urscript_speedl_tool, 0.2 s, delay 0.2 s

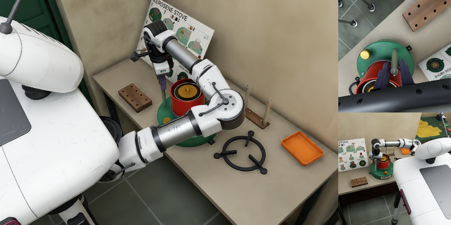R -87 788 882, 0 100 0, -23 0 97, 22. Base. Camera 1773, -6 73 68, 100 8 0

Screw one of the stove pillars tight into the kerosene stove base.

speedl(in_tool([0.000, 0.001, 0.004, -0.01, 0.01, -2.07]), a=5)
rq_move(204)
set_base([0.000, 0.000, 0.00])
